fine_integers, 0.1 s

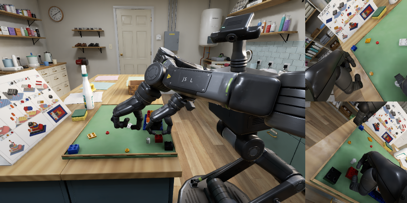R 425 112 37, 4 0 -100, 100 -5 4, 11, tips 17 28 106, 17 66 107, 6 43 74, -10 40 66, -21 39 60. L 548 185 114, 4 -1 -100, -97 24 -4, 12, tips 17 -28 107, 17 -66 108, 6 -44 74, -10 -40 66, -21 -39 60. Base. Camera 513 646 392, -11 -93 -35, -99 11 1
42524,11190,3704,22565,21461,446,1137,1732,2823,10614,1741,6573,10747,634,4347,7372,-1005,3985,6561,-2117,3871,5997,54827,18505,11435,-19174,24585,-556,1182,1726,-2799,10659,1737,-6590,10761,641,-4372,7370,-982,-4001,6603,-2107,-3898,5968,0,0,0

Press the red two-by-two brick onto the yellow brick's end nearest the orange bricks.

42496,11148,2580,22561,21444,460,1116,1729,2750,10565,1743,6493,10755,633,4358,7394,-1011,3996,6575,-2084,3862,5988,54822,18501,11427,-19171,24586,-556,1163,1718,-2807,10665,1689,-6571,10754,638,-4330,7384,-987,-4001,6549,-2168,-3924,5911,7,-13,0
